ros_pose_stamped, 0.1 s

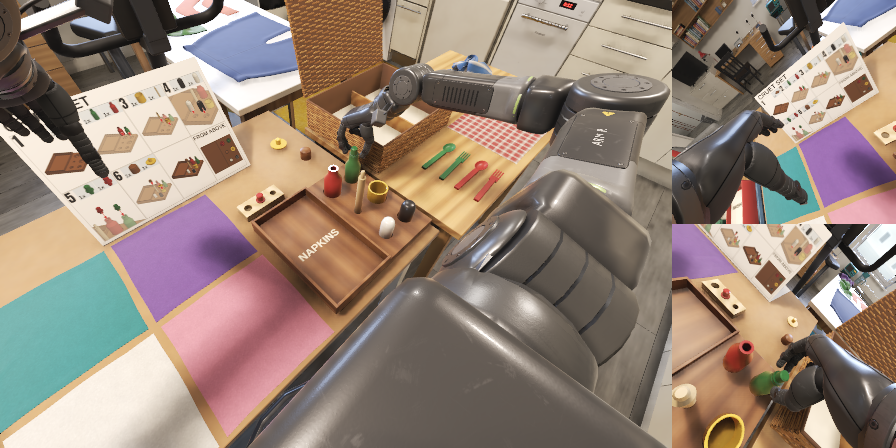R 436 -529 127, -1 0 -100, 98 22 -1, 30, tips 15 24 125, 24 69 126, 6 69 125, -10 40 66, -22 39 59. L 532 -53 344, -1 0 -100, -100 0 1, 96, tips 15 12 123, 21 -106 124, 4 -106 125, -13 -107 122, -28 -104 102. Base. Head -46 52. Camera 65 -58 611, 40 -44 -80, -72 -70 3
right_pose: {position: {x: 0.4356, y: -0.5291, z: 0.1272}, orientation: {x: -0.626, y: -0.780, z: 0.002, w: 0.005}}
right_gripper: {position: 0.0303}
right_thumb: {thumb_x: 0.0153, thumb_y: 0.0239, thumb_z: 0.1247}
right_index: {index_x: 0.0241, index_y: 0.0691, index_z: 0.1256}
right_middle: {middle_x: 0.0064, middle_y: 0.0693, middle_z: 0.1254}
right_ring: {ring_x: -0.0100, ring_y: 0.0402, ring_z: 0.0656}
right_little: {little_x: -0.0218, little_y: 0.0391, little_z: 0.0590}
left_pose: {position: {x: 0.5325, y: -0.0527, z: 0.3441}, orientation: {x: 0.707, y: -0.707, z: -0.003, w: 0.001}}
left_gripper: {position: 0.0960}
left_thumb: {thumb_x: 0.0151, thumb_y: 0.0120, thumb_z: 0.1231}
left_index: {index_x: 0.0211, index_y: -0.1057, index_z: 0.1242}
left_middle: {middle_x: 0.0040, middle_y: -0.1062, middle_z: 0.1253}
left_ring: {ring_x: -0.0125, ring_y: -0.1069, ring_z: 0.1216}
left_little: {little_x: -0.0281, little_y: -0.1044, little_z: 0.1022}
base: {forward: 0.0000, left: 0.0000, turn_left: 0.000}
head: {pan: -0.801, tilt: 0.899}

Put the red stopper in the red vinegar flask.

right_pose: {position: {x: 0.4362, y: -0.5292, z: 0.1383}, orientation: {x: -0.626, y: -0.780, z: 0.002, w: 0.004}}
right_gripper: {position: 0.0396}
right_thumb: {thumb_x: 0.0153, thumb_y: 0.0189, thumb_z: 0.1247}
right_index: {index_x: 0.0241, index_y: 0.0741, index_z: 0.1256}
right_middle: {middle_x: 0.0064, middle_y: 0.0743, middle_z: 0.1254}
right_ring: {ring_x: -0.0100, ring_y: 0.0401, ring_z: 0.0658}
right_little: {little_x: -0.0216, little_y: 0.0391, little_z: 0.0591}
left_pose: {position: {x: 0.5323, y: -0.0527, z: 0.3440}, orientation: {x: 0.707, y: -0.707, z: -0.003, w: 0.000}}
base: {forward: 0.0000, left: 0.0001, turn_left: 0.000}
